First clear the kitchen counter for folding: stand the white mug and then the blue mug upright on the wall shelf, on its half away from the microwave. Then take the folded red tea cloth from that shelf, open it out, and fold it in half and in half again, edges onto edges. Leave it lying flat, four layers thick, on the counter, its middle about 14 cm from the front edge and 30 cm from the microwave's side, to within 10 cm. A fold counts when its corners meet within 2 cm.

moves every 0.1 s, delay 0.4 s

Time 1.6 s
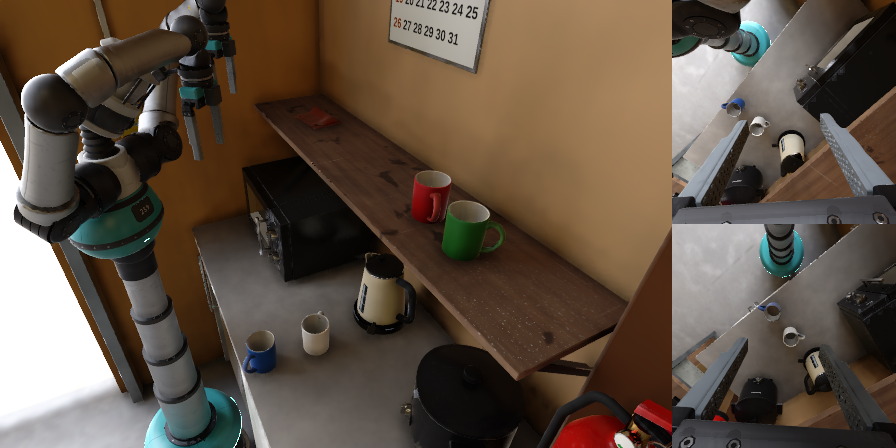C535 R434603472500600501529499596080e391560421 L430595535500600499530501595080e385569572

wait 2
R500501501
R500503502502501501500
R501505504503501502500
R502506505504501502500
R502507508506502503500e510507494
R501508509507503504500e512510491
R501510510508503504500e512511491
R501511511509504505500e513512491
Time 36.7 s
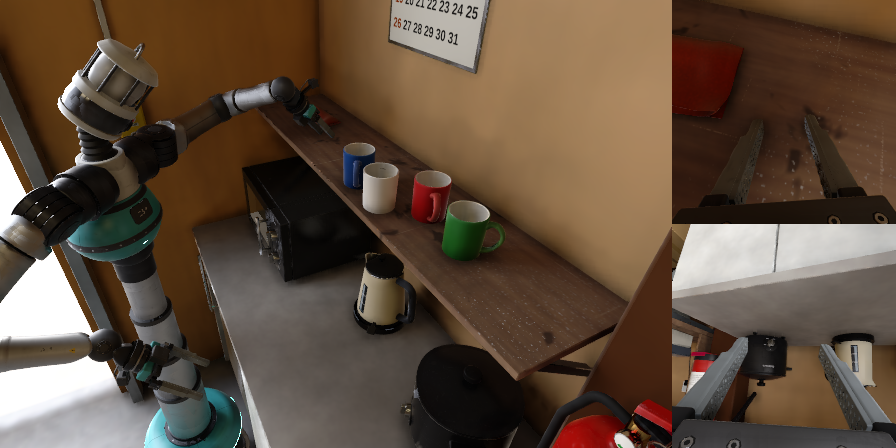C535 R425725408579561504495499600080e319661386 L497640584551574543572490431046e412621590

L478484528512487497497e489480499
L481481520511490497500e489482499
L485483517509492497500e493485498
L489485514508493497500e496486497
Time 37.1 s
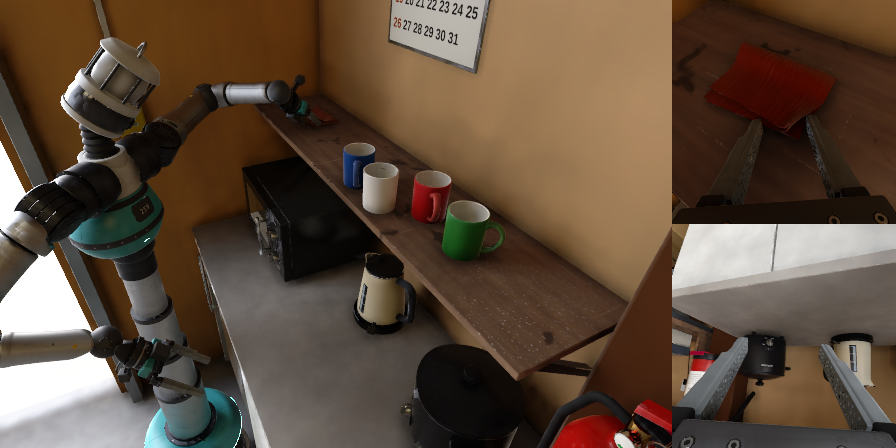C535 R425725409579562504495500600080e319661387 L483640610535564568590498456049e401614593

L493487509507495498500e498488497
L495490505505497499500e499492498
L497494503503498499503e500495499
hold
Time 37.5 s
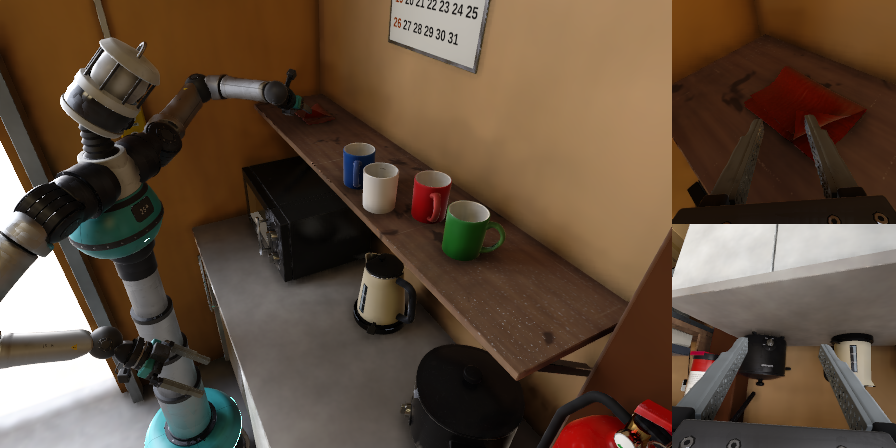C535 R425725409579561504495500600080e319661387 L475632620526550583596499471046e396604592

L500500500
hold
hold
hold
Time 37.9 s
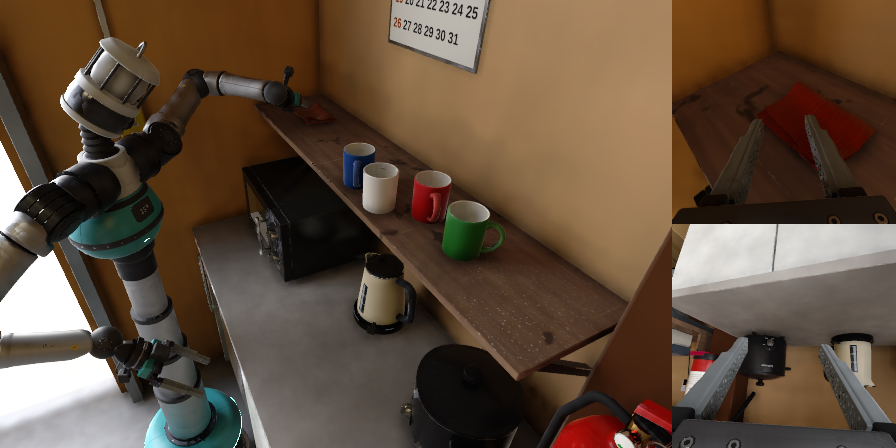C535 R425725409579562504495500600080e319660387 L474629621524545586596499474049e396602592

hold
L501502506500501500500
L501504512500502500500
L501507518500502501500
L503509522500503501500
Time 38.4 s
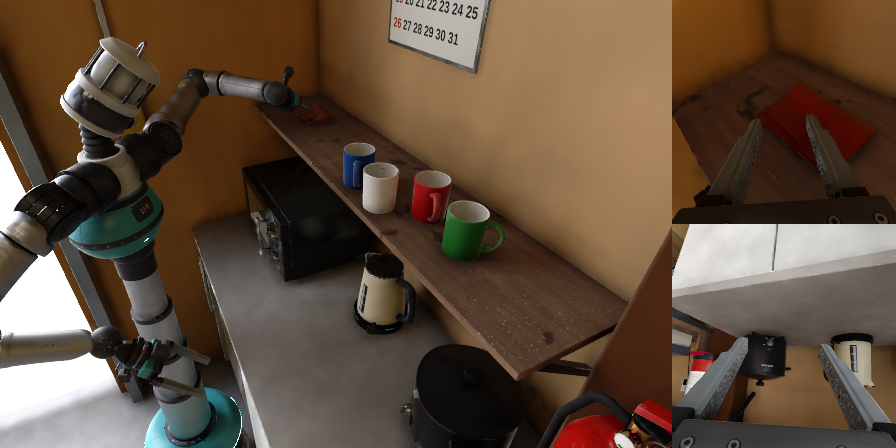C535 R425725409579562504495500600080e319661387 L474629621524545586596499474049e396602592

L503509523500504500500
L502509521500503500500
L501509515500502500500
L501509509
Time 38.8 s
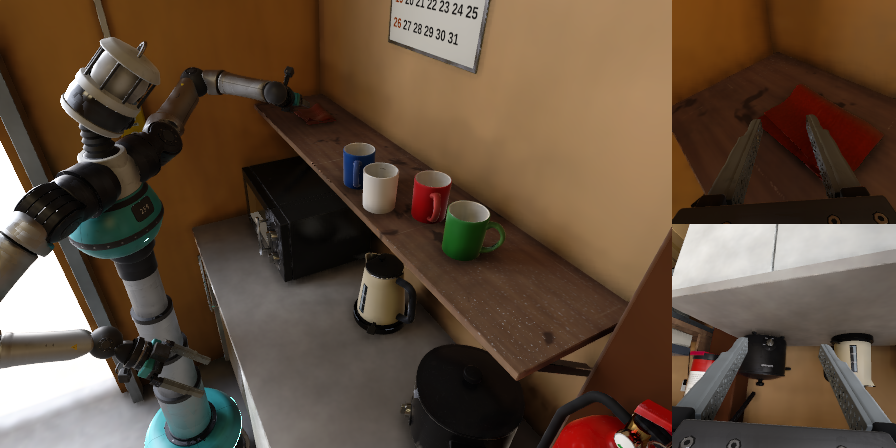C535 R425725409579561504495500600080e319660387 L475632627526546585596500471049e393601592

L501508505500501500500
L501507501
hold
hold
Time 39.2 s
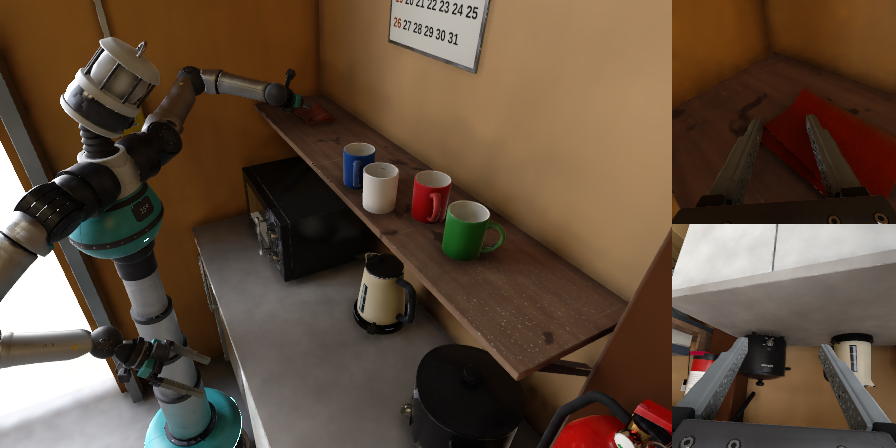C535 R425725409579562504495500600080e319660387 L475635635529546584595499468049e392600592

L500500500
hold
hold
L500501500
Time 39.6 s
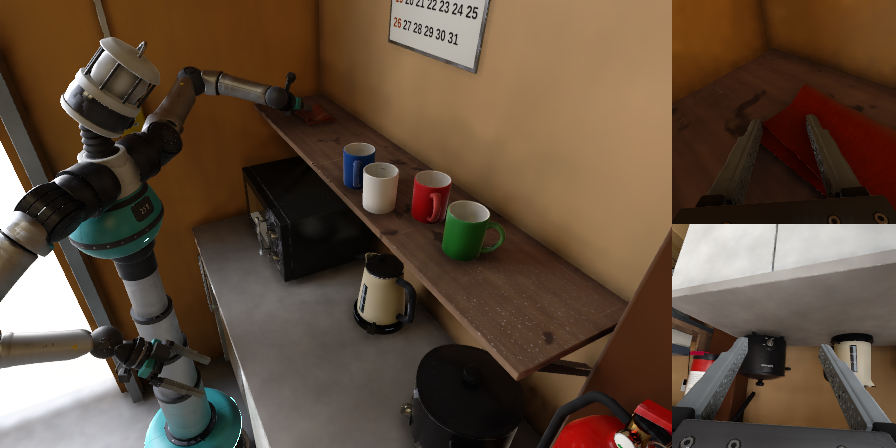C535 R425725409579562504495500600080e319660387 L476638636530546584594499467049e392600592

L500502500
hold
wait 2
L500502500
L500503500
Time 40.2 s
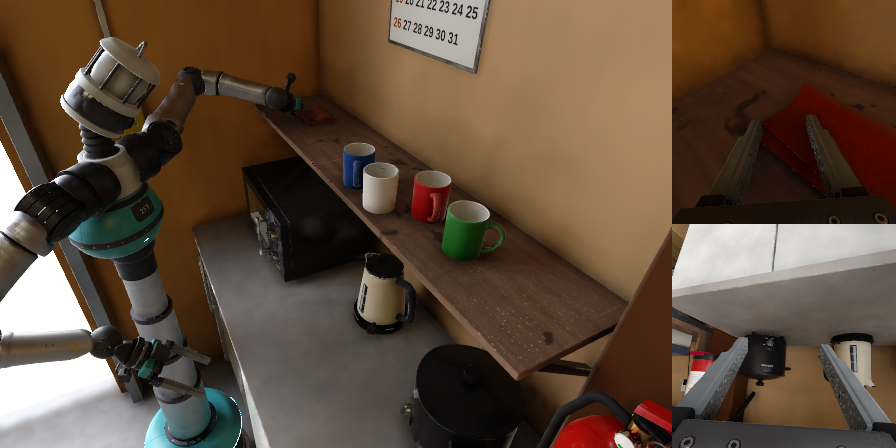C535 R425725409579562504495500600080e319660387 L476638636530546584594499467049e392600592

hold
hold
hold
L500501500
L500502500
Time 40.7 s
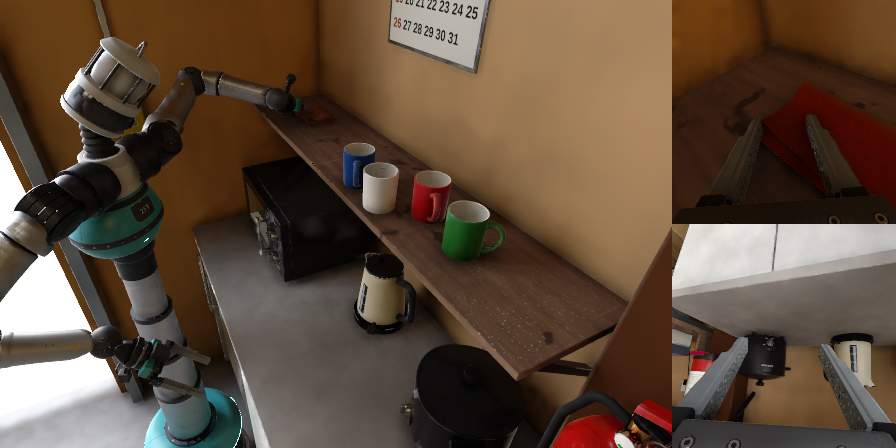C535 R425725409579562504495500600080e319661387 L476639636530546584594499467049e392601592

L500502500
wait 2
L501501500500500500493
L501502500
hold
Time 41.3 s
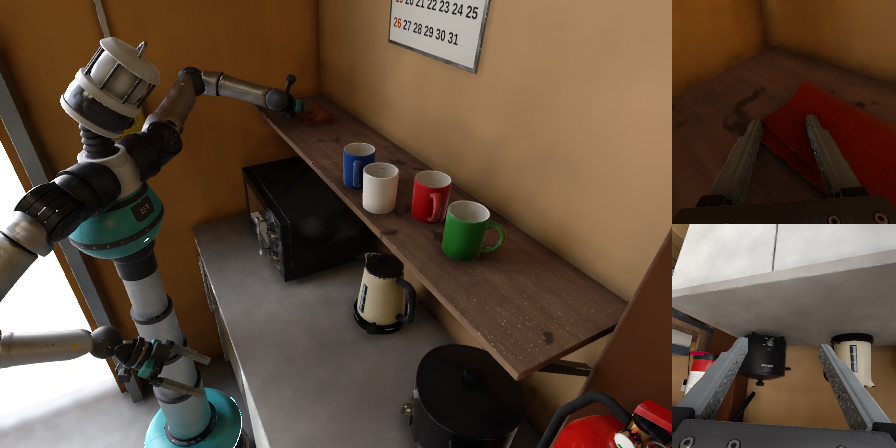C535 R425725409579562504495500600080e319660387 L476640636530545584594499467049e392601592

hold
L499501501500500501494
hold
hold
hold
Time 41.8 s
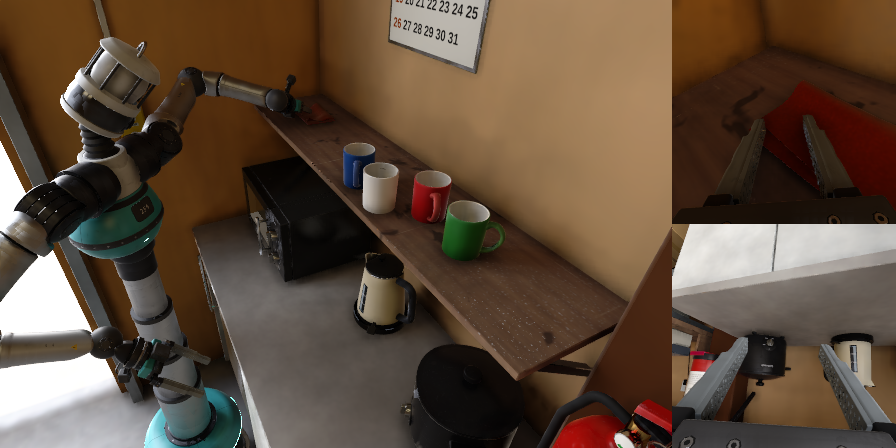C535 R425725409579562504495500600080e319660387 L476640636530545584594499467042e392601592

L500502500500500500494
hold
hold
hold
L500501501499500501494
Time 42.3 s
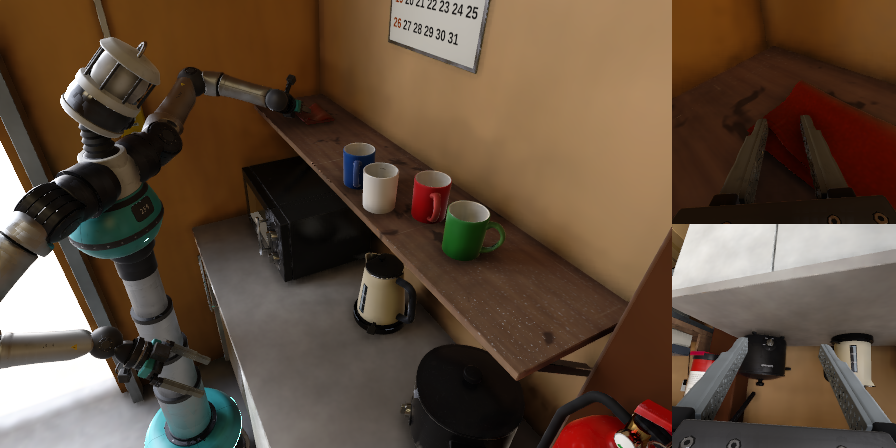C535 R425725409579562504495500600080e319661387 L476640636530545584594499467032e392601592

hold
hold
hold
L500502500500500500494
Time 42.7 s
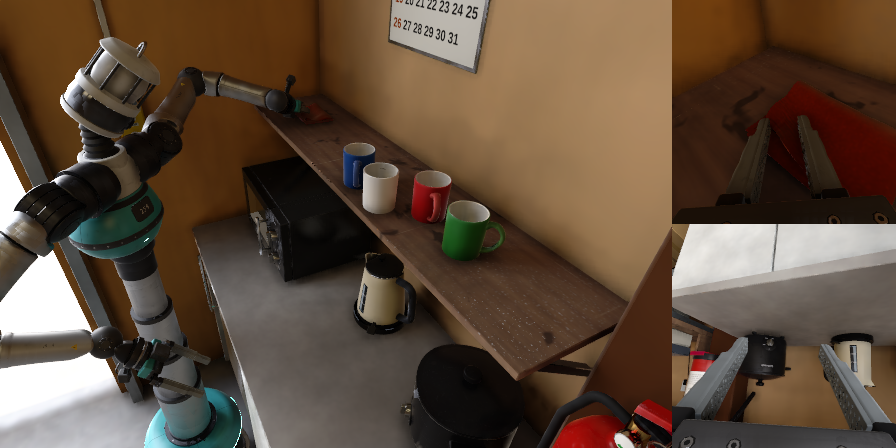C535 R425725409579562504495500600080e319661387 L476640636530545584594499467025e392601592

hold
hold
hold
L500501500500500501494
hold
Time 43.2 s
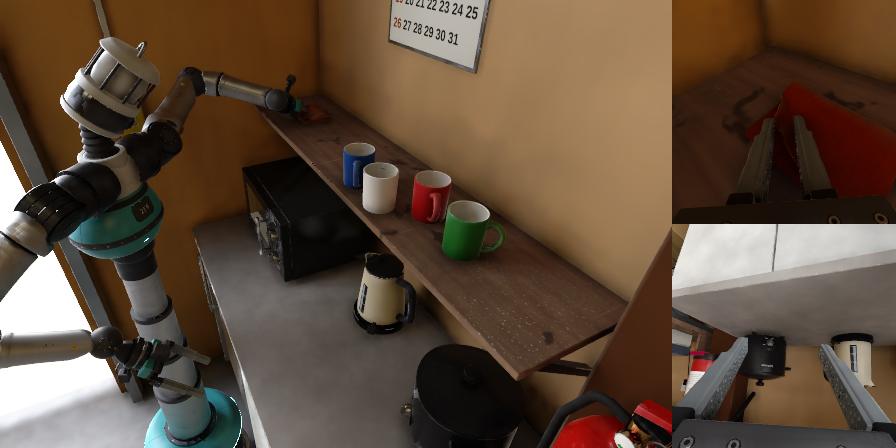C535 R425725409579562504495500600080e319661387 L476640636530545584594499467019e392601592

L500502501499500500500
hold
hold
hold
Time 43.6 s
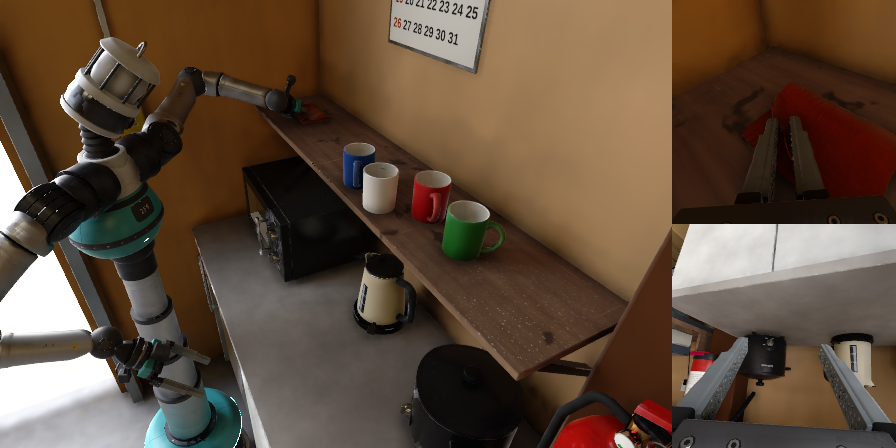C535 R425725409579562504495500600080e319661387 L476640636530545584594499467013e392601592

L499501501500500501496
hold
hold
L500501500
L500501500500500500497
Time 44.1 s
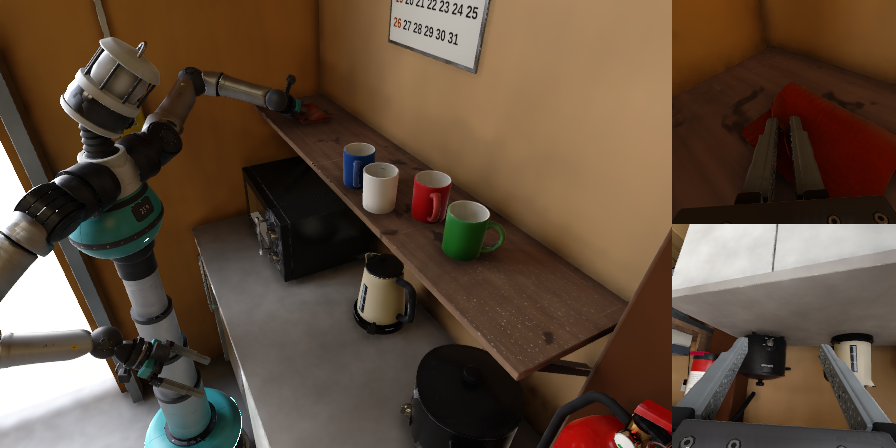C535 R425725409579562504495500600080e319660387 L476640636530545584594499467012e392601592

hold
hold
hold
hold
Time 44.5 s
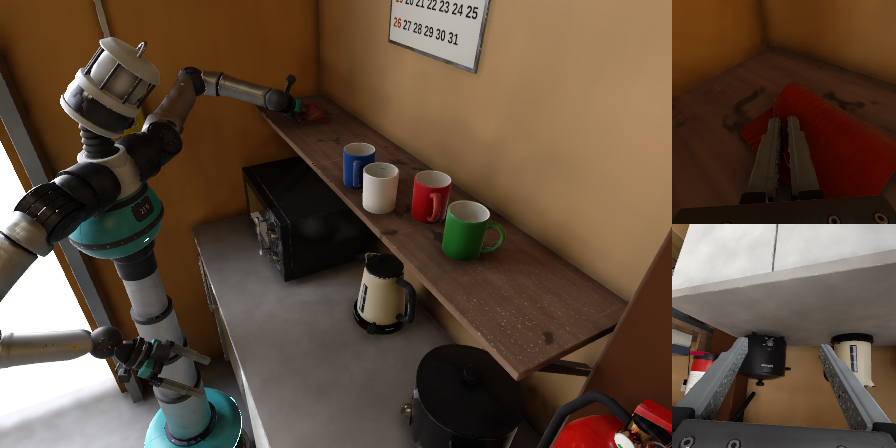C535 R425725409579562504495500600080e319661387 L476640636530545584594499467003e392601592

L500501501499500500496
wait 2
L499495499
L499488498
L499482498
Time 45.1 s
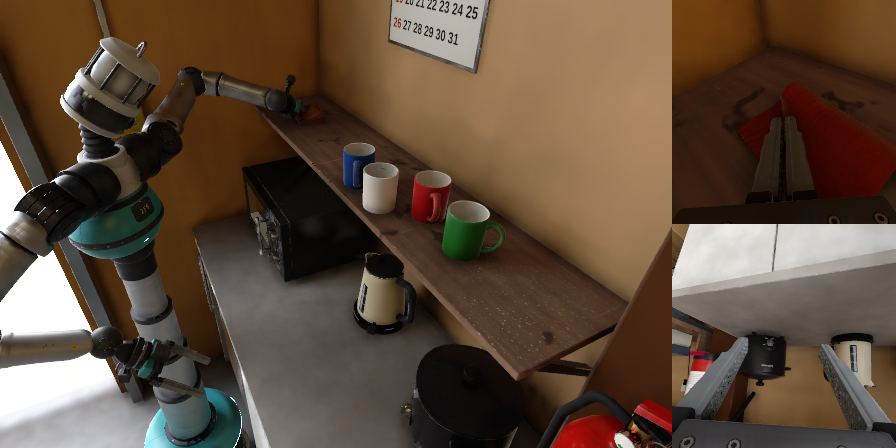C535 R425725409579562504495500600080e319660387 L476640636530545584594499467003e392600592

L499479497
L499481497
L499485497e499501500
L499491499
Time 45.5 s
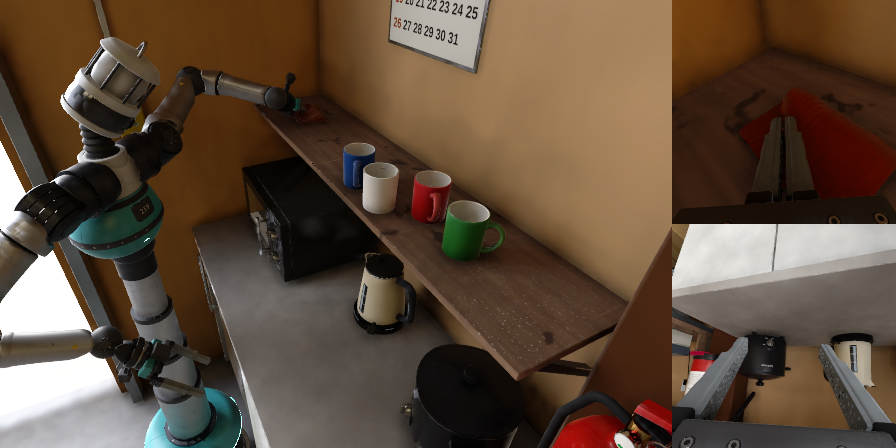C535 R425725409579562504495500600080e319661387 L476636635530546584594499467003e391599591

hold
hold
hold
L500499500
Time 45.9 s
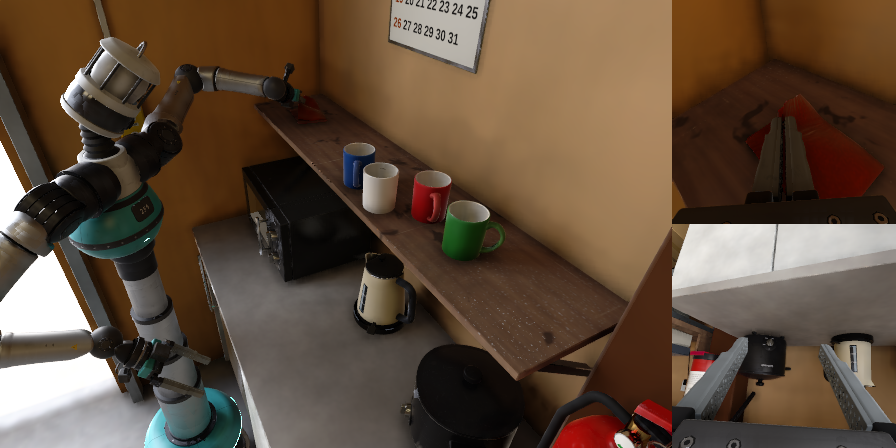C535 R425725409579562504495500600080e319661387 L475629634530546584594499467003e390599591

L496494498499501499500
L491486497496503496500
L483475494493505493500
L477467491490507491500
L475468488487509491500
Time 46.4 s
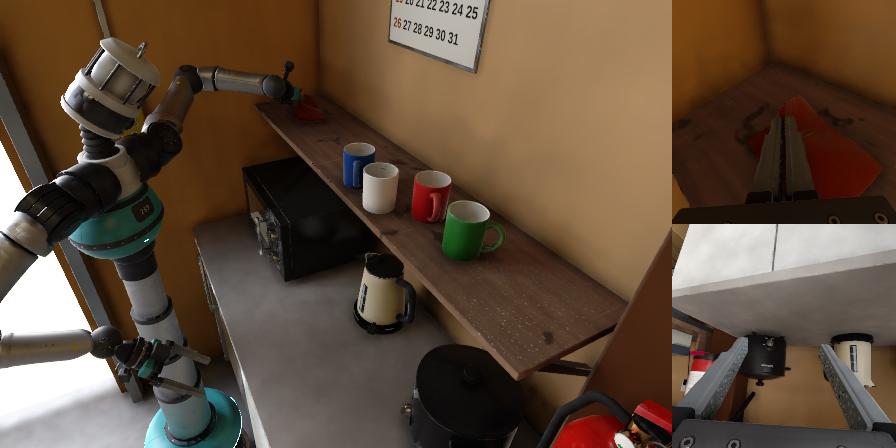C535 R425725409579562504495500600080e319661387 L475628634530546584594499466003e390599591

L477472485486510491500
L480478483486510492500
L482483481486510493500
L482487480485510494500e479518500
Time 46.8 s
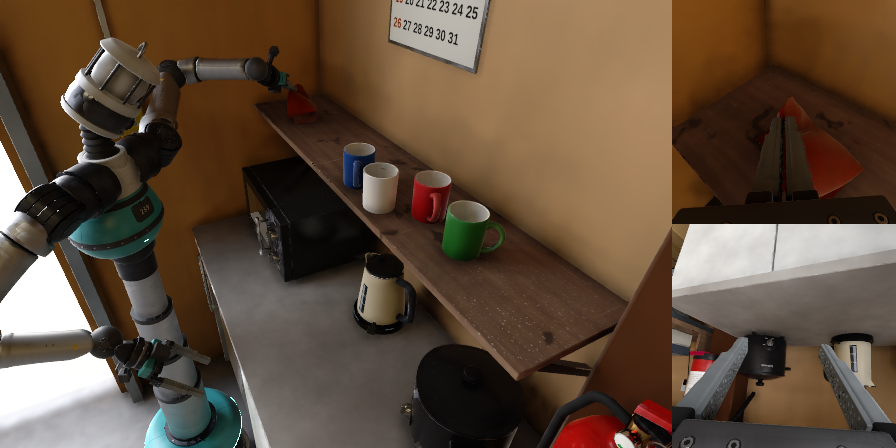C535 R425725409579562504495500600080e319661387 L466615630545552572589482458003e373594589

L483490480485510495500e488526505
L485493479485510495500e490524504
L486495478485510496500e491516501
L485495476485510496500e492514500
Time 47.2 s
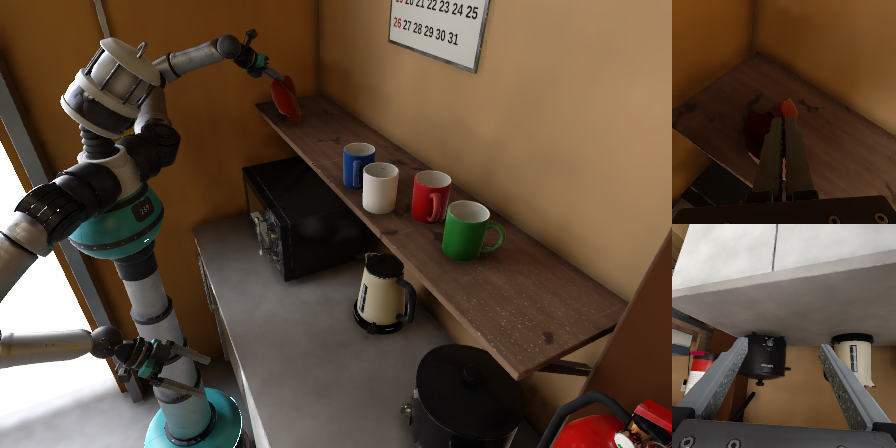C535 R425725409579562504495500600080e319661387 L457607622561560552579462451003e360599588

L486494474484510496500e499520504
L488495473484510497500e505520506
L491497471484511497500e506516505
L494498467484511498500e504510503
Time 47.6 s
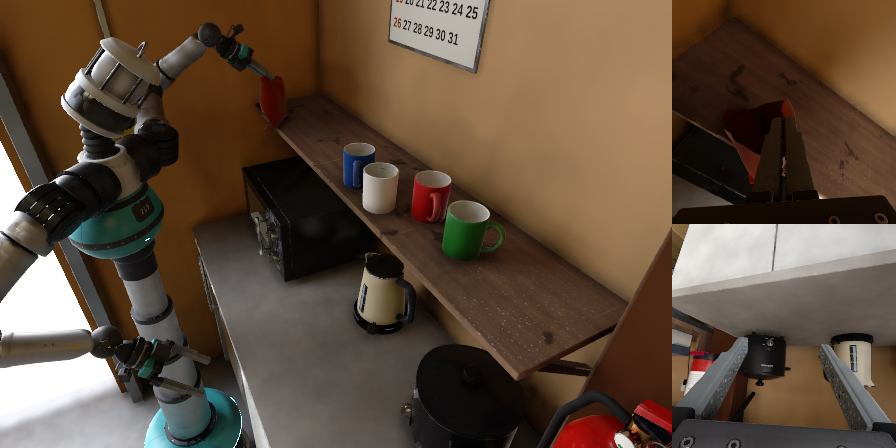C535 R425725409579562504495500600080e319661387 L450604612571564528568446450003e356608589

L496497462484510499500
L502499457484510500500
L507501452484510501500
L512503448484510503500
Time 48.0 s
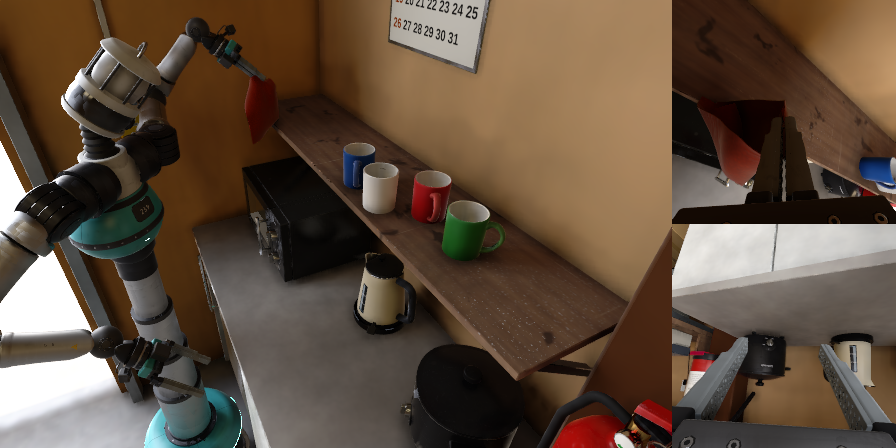C535 R425725409579562504495500600080e319661387 L446603601576564504559434454003e357614590

L514504445485510504500
L515506444486510504500e515498504
L516507444485510504500
L516510446486509505500
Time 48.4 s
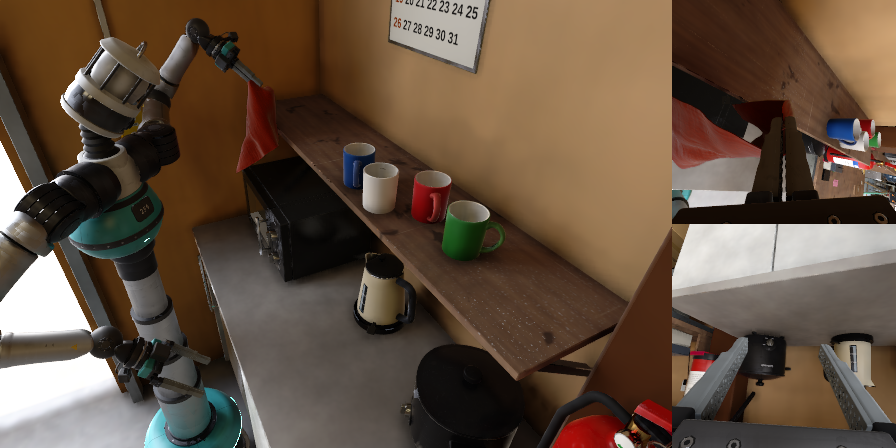C535 R425725409579562504495500600080e319661387 L448603578573563474553424463003e362617592

L516513448487508506500
L516517449489506507500
L516520450490505508500
L516523452491505509500
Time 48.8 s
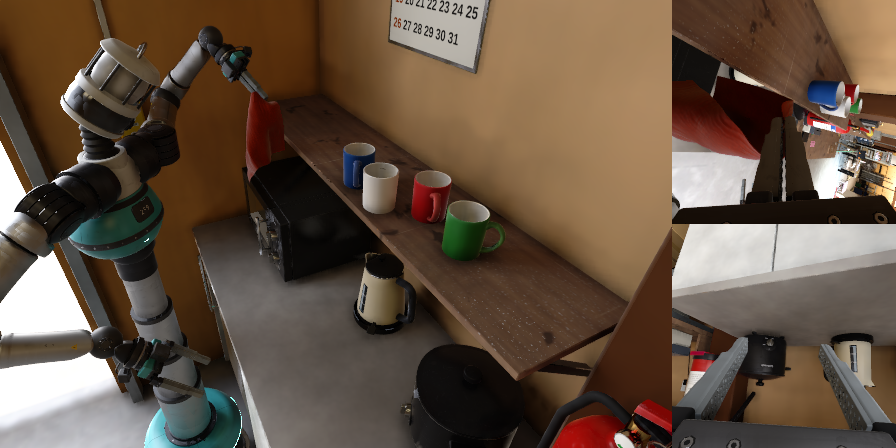C535 R425725409579562504495500600080e319661387 L453605557564561454554421471003e367616594

L516525454492504509500
L516526455492503510500
L515527455493503510500e533498498
L514529456494503509500e534499496
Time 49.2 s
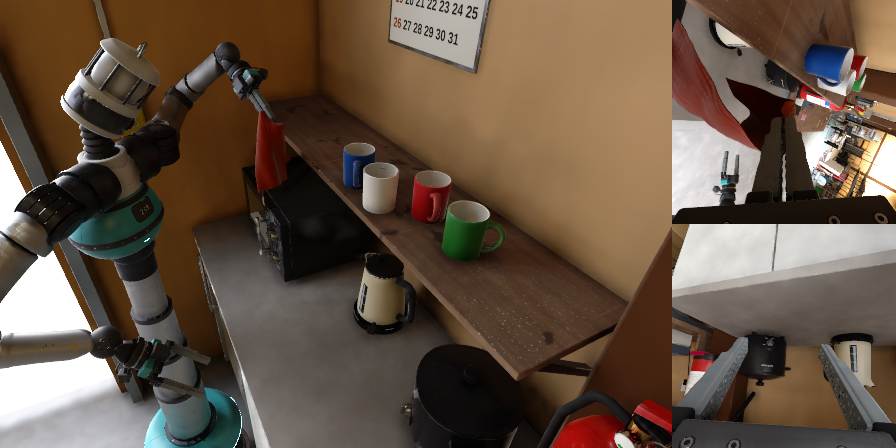C535 R425725409579562504495500600080e319661386 L461614532550560437562425479003e381616595

L513530457495502508500e537506494
L511532458496501507500
L510535460497500507500
L507537462499499507500
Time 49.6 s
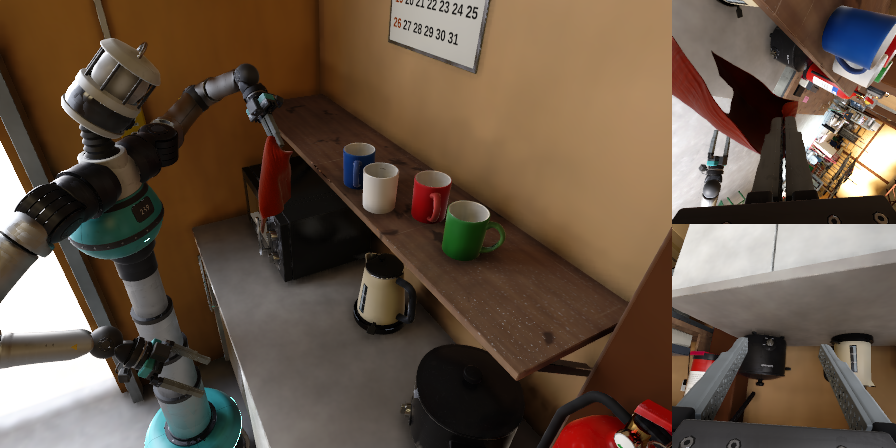C535 R425725409579562504495500600080e319661387 L467626513538560429572433482003e396615594

L505539463501499506500
L504540464502498505500
L503541464502498505500
L503541465503498505500
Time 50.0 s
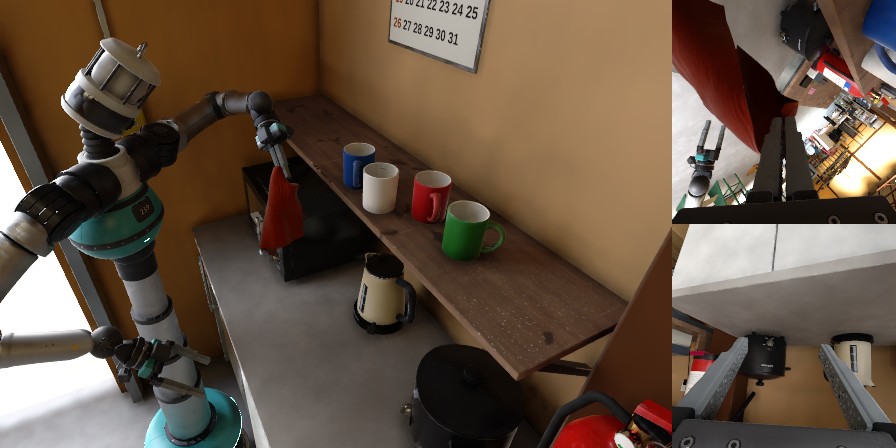C535 R425725409579562504495500600080e319661387 L471639497531560426578440484003e408619591

L503540466503497504500e530521474
L502538466504497504500
L501536468506497504500
L501535469507498504500
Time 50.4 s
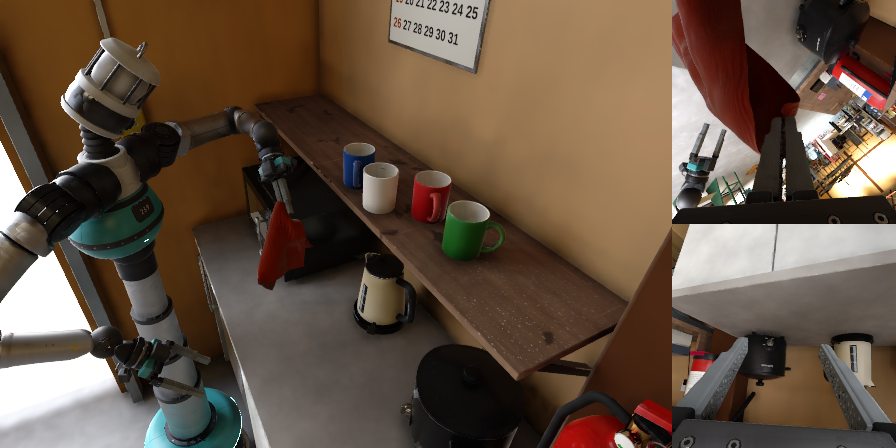C535 R425725409579562504495500600080e319661387 L473659479527565429584448484003e427632581

L500533470508498503500
L498531471509498503500
L498529473509497502500
L498528474510498502500
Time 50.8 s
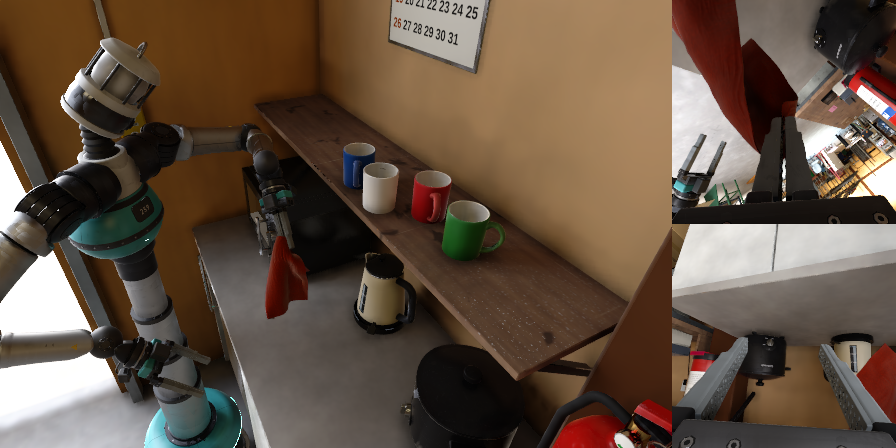C535 R425725409579562504495500600080e319661387 L474673466526571435587454484003e436639571

L497527474511498502500
L497526474511498502500
L497525475510498502500
L497521480508498502500
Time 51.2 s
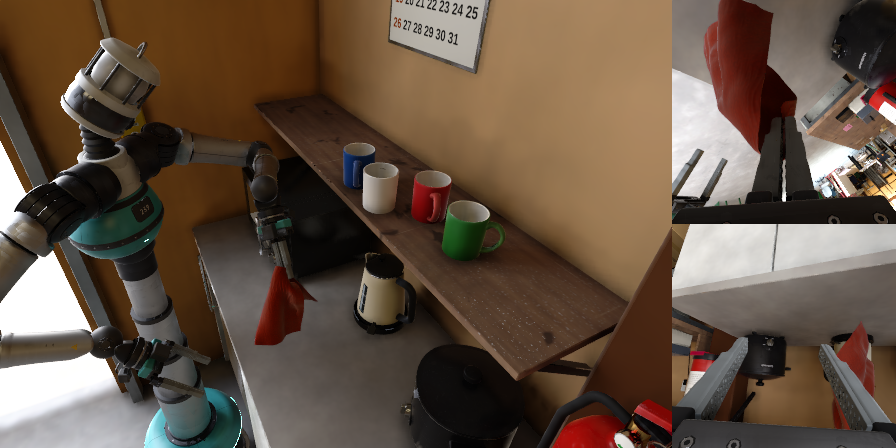C535 R425725409579562504495500600080e319661387 L473688453525582448590460480003e446648550

L498515486506499502500
L499507494504500501500
hold
L500500500
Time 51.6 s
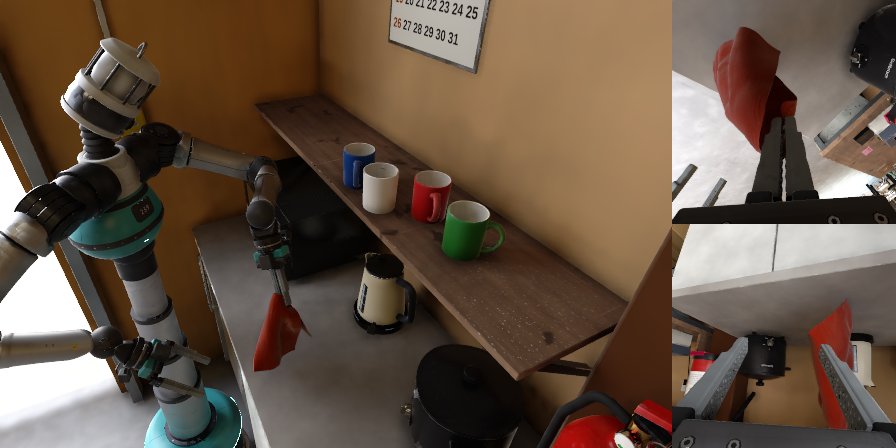C535 R425725409579562504495500600080e319661387 L472698443524589460591466477003e450650536

hold
hold
hold
hold
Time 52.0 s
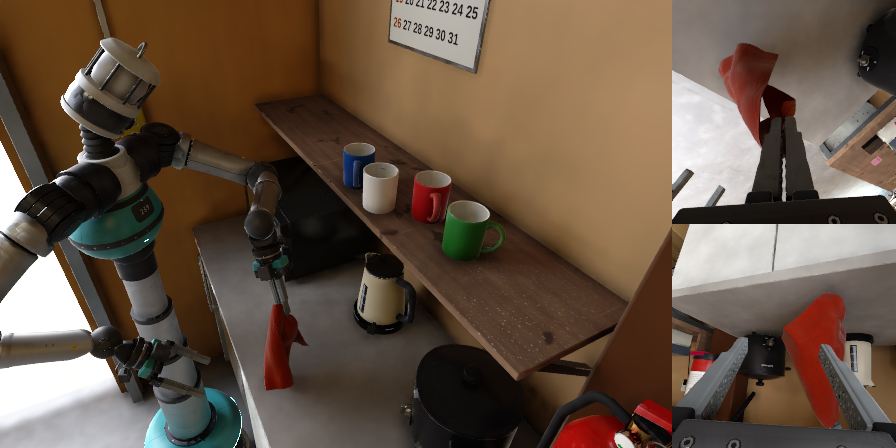C535 R425725409579562504495500600080e319661387 L472701440523591465591467476003e451651529

hold
hold
hold
hold
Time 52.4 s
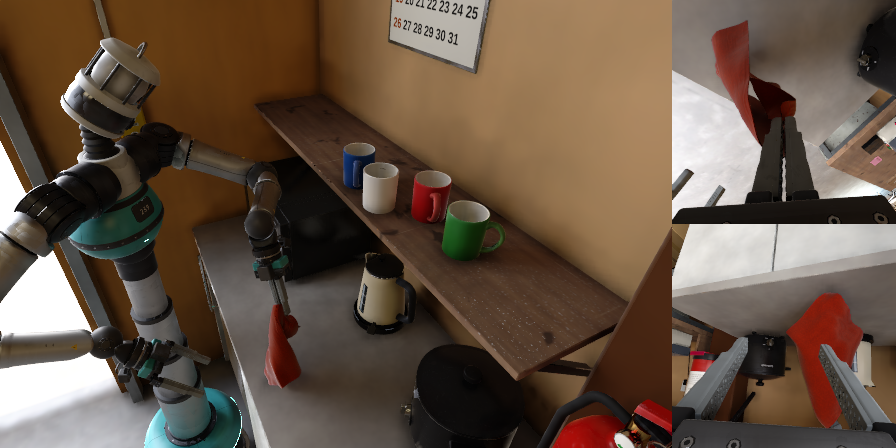C535 R425725409579562504495500600080e319661387 L472701440523591465591467476003e451651529

hold
hold
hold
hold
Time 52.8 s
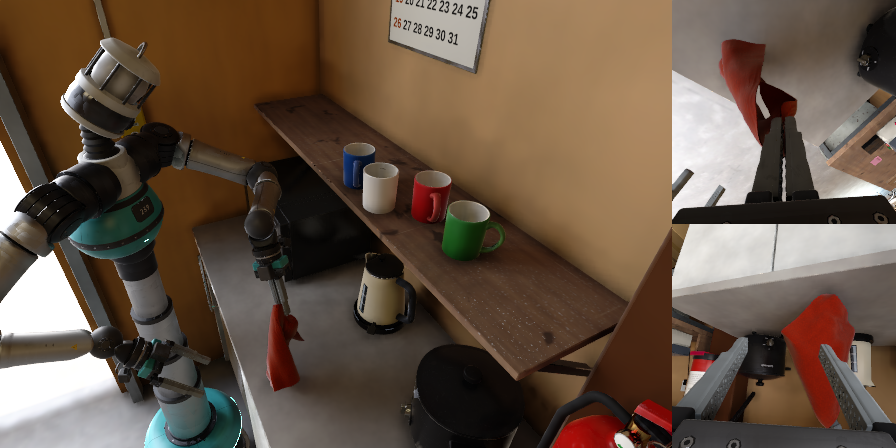C535 R425725409579562504495500600080e319661387 L472701440523591464591468476003e451651529

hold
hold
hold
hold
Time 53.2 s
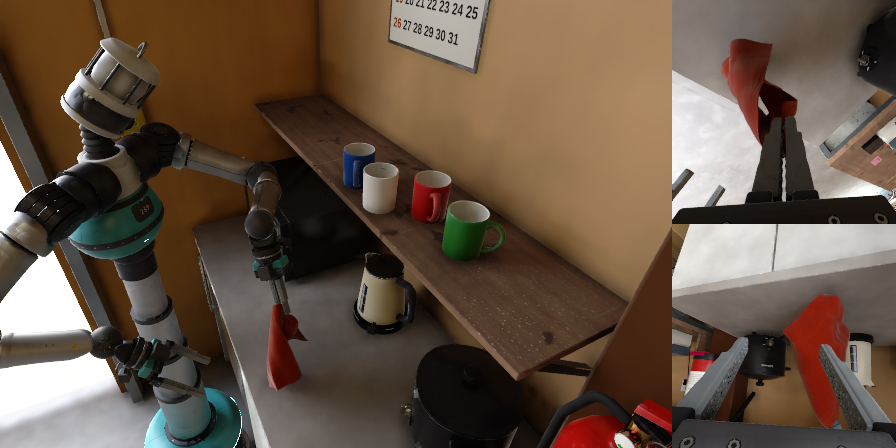C535 R425725409579562504495500600080e319661387 L472701440523591465591468476003e451651529

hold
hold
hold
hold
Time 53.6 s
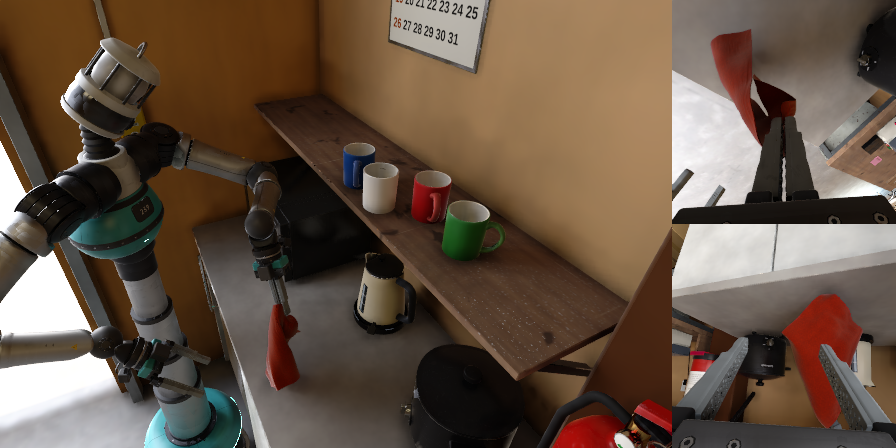C535 R425725409579562504495500600080e319661387 L472701440523591465591467476003e451651529

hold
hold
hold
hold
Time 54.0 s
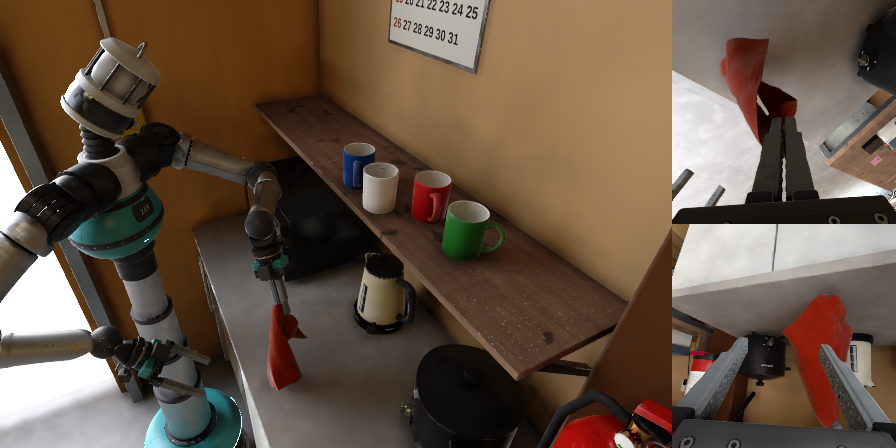C535 R425725409579562504495500600080e319661387 L472701440523591465591467476003e451651529

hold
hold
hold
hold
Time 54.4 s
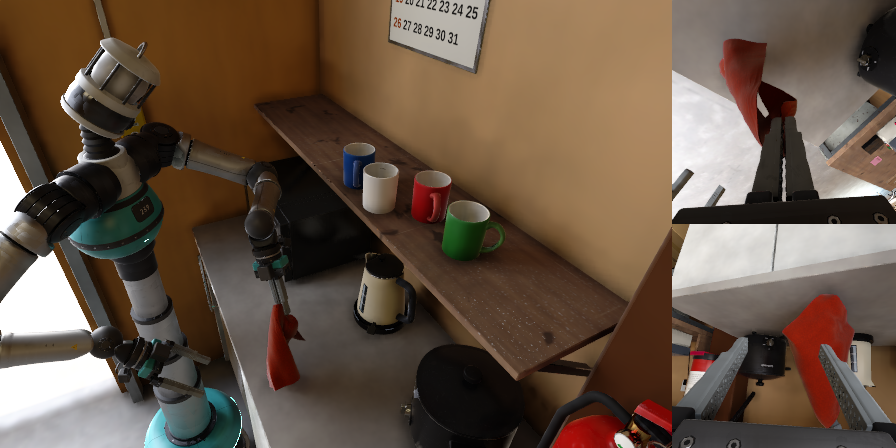C535 R425725409579562504495500600080e319661387 L472701440523591465591467476003e451651529

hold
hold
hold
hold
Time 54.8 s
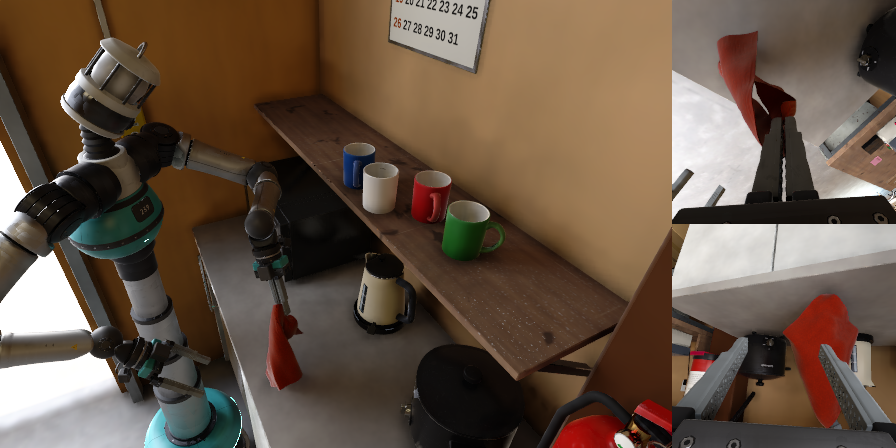C535 R425725409579562504495500600080e319661387 L472701440523591464591467476003e451651529

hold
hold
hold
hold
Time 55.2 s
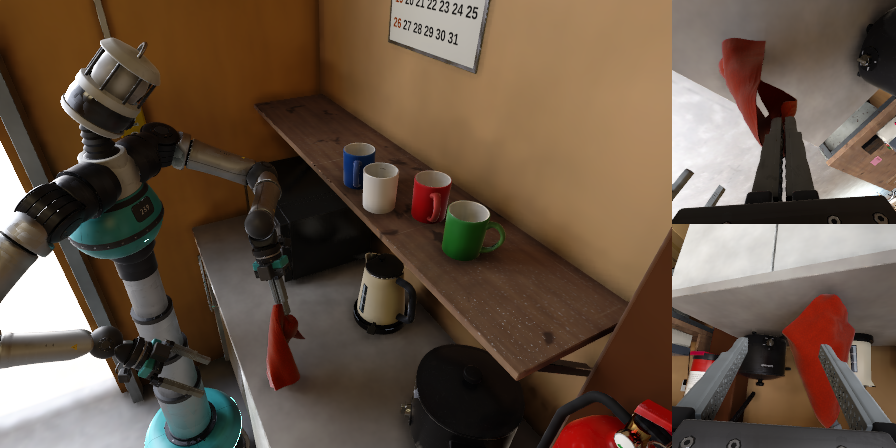C535 R425725409579562504495500600080e319661387 L472701440523591464591467476003e451651529

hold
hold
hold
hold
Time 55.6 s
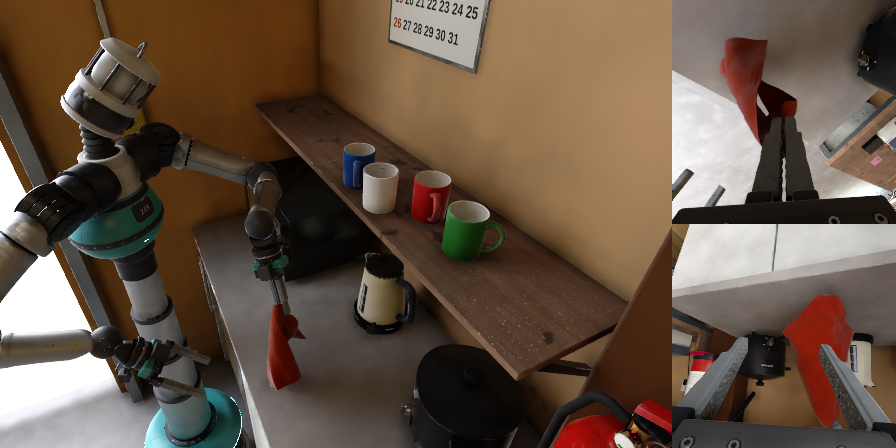C535 R425725409579562504495500600080e319661387 L472701440523591464591467476003e451651529

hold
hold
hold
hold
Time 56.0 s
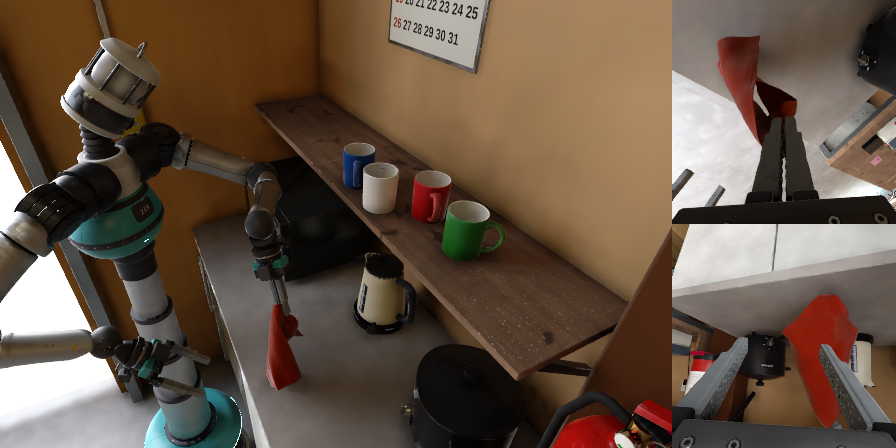C535 R425725409579562504495500600080e319661387 L472701440523591464591467476003e451651529

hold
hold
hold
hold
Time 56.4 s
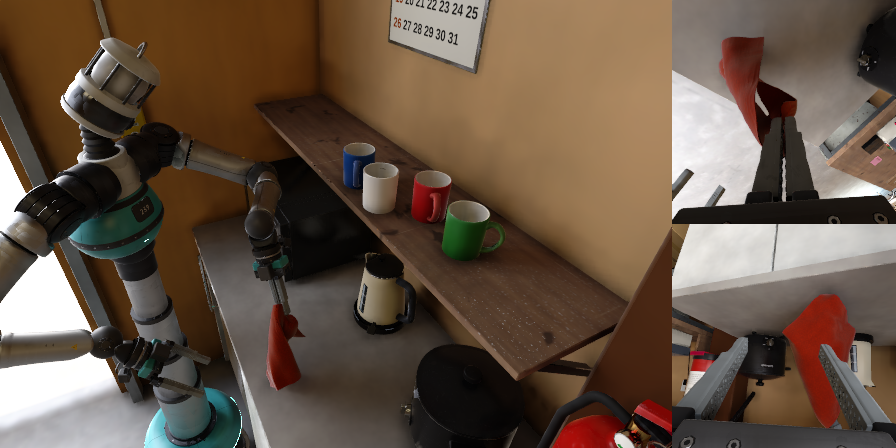C535 R425725409579562504495500600080e319661387 L472701440523591465591467476003e451651529

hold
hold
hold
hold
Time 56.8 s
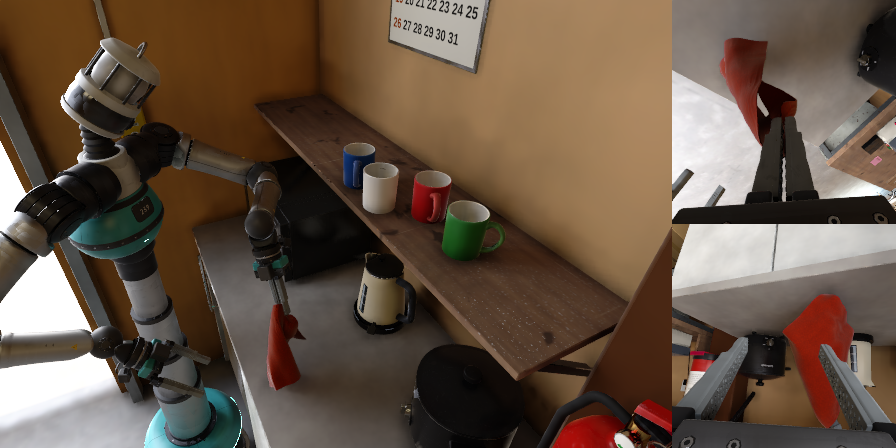C535 R425725409579562504495500600080e319661387 L472701440523591464591467476003e451651529

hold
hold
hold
R500500501 L500499501499497501500
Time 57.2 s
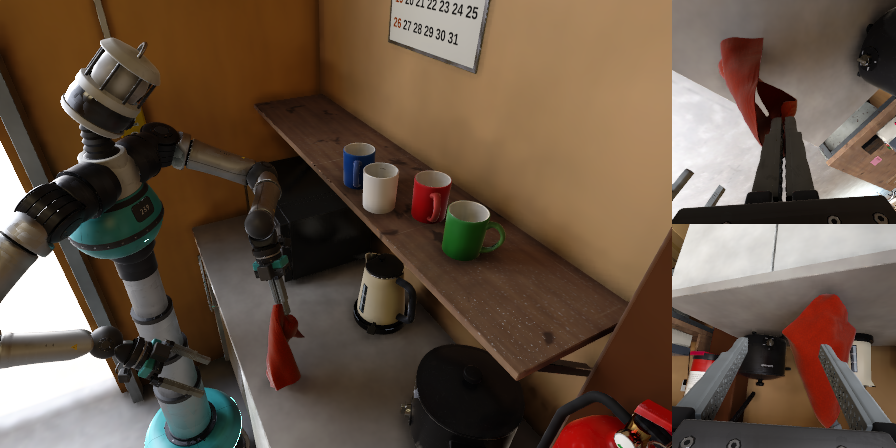C535 R425725409579562504495500600080e319661387 L472701440523591464591467476003e451651529

R500501502 L501499501498494503500
R500501502 L501498502497489505500
R500501502 L501498503497485506500
R500502503500500499500 L501498503496483506500
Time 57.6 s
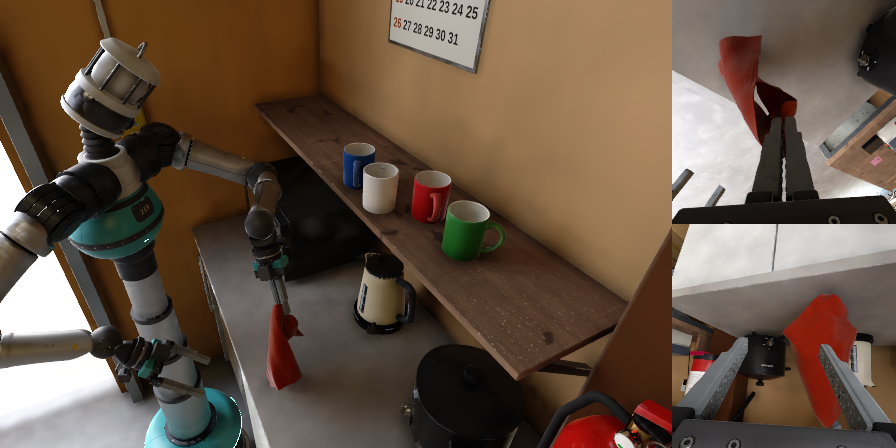C535 R425725409579562504495500600080e319661387 L472701440523591464592468478003e450651529

R500502504500499499496 L502497503495483507500
R500502505500499499500 L502497504496483507500
R501502505500499499500 L502497503496482507500e499501502
R501503505500499499500 L501497502495482506500
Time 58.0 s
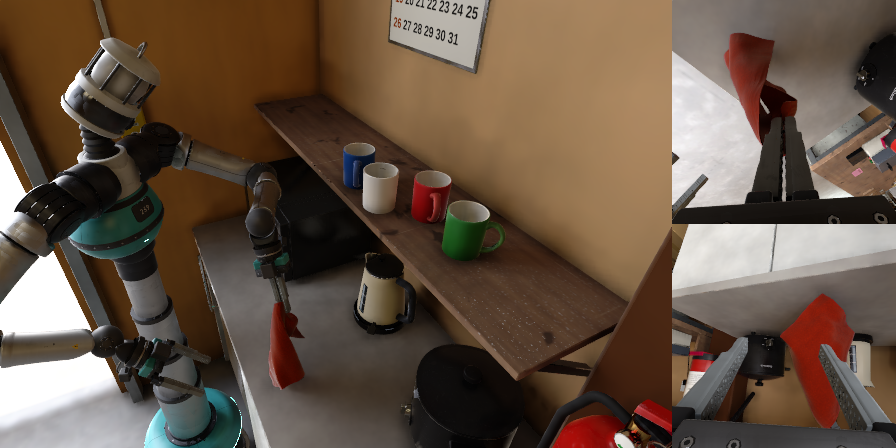C535 R425726410579561504495500600080e319662388 L472700441523591464597475498003e450653529

R500503505500499499496 L502497503495483506500
R500503505 L502497503496483507500
R501502505500500499500 L502497503496483507500
R501502505500499499500 L501497502496483507500
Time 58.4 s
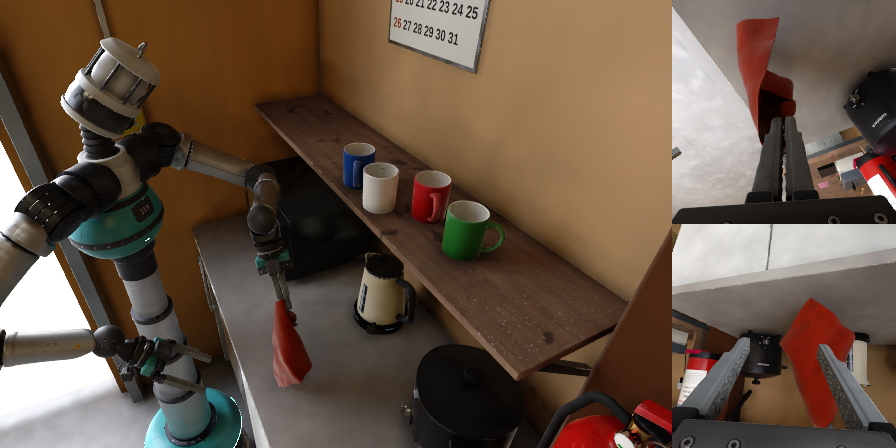C535 R425726412580560505493500600076e319663389 L473699443523591464596484522003e449654530

R500503505500499499497 L501497503496482507500
R500503505500499499500 L502497503495482506500
R500503506500499499500 L502498503495483506500
R500502506500499499500 L501498503496483507500
